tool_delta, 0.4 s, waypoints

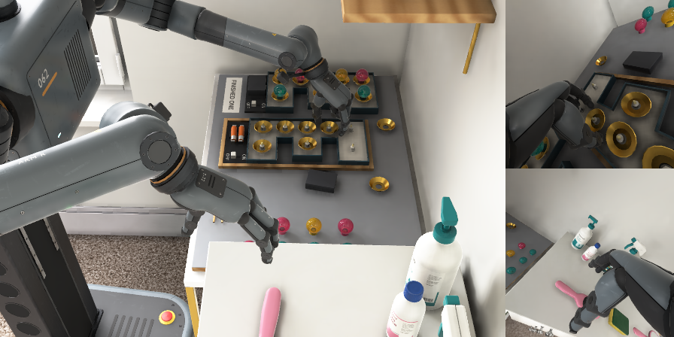R -54 687 540, -1 100 -1, 99 1 -15, 96, tips 17 -13 122, 29 106 123, 6 107 125, -18 107 121. L 168 1022 1140, 0 100 0, -84 0 54, 33, tips 17 -12 124, 26 -79 125, 6 -44 74, -13 -40 66. Camera 1850, -2 72 70, 100 3 0

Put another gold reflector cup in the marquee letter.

R500500500t500500500i500500500m500500500r500500500 L513476474500500494499t500500500i500499500m500500501r500500500
